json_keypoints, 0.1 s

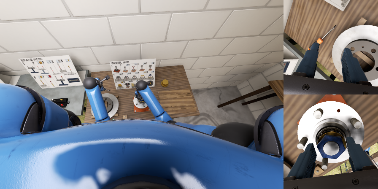R 386 30 152, 0 0 -100, -33 -95 0, 58. L 425 351 246, 39 16 -91, -77 -48 -41, 44. Base. Camera 89 5 917, 40 3 -92, 8 -100 0
{"right": {"points": [386.2, 30.3, 272.2, 399.2, 66.9, 152.1, 373.7, -7.0, 152.2]}, "left": {"points": [378.6, 331.9, 355.4, 400.6, 334.9, 233.1, 450.2, 366.1, 259.8]}, "base": [0.0, 0.0, 0.000]}

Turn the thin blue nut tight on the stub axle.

{"right": {"points": [386.3, 30.3, 272.4, 390.7, 57.8, 152.3, 382.4, 2.2, 152.5]}, "left": {"points": [378.5, 331.8, 355.4, 400.5, 334.8, 233.2, 450.2, 366.0, 259.9]}, "base": [-0.1, 0.0, 0.000]}
